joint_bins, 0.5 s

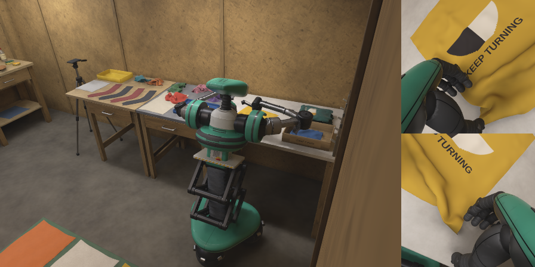R joints 102 55 -80 140 80 -92 89, 360 -92 59, -38 10 -92, 92 -5 -38, 53, tips 15 13 125, 21 80 126, 4 80 125, -12 81 121, -28 83 109. L joints 74 51 -50 121 71 -90 31, 476 129 57, -24 6 -97, -84 48 24, 52, tips 15 -13 124, 21 -80 125, 4 -81 125, -12 -80 122, -28 -83 109. Torso joints 142. Base. Camera -1395 -652 1164, 74 42 -53, 46 -89 -5

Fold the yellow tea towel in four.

146 142 142 113 145 140 47 140 128 128 128 128 128 128 128 128 128 128 128 128 128 128 128 136 138 144 128 165 142 72 139 128 128 128 128 128 128 128 128 128 128 128 128 128 128 128 126 128 128 128
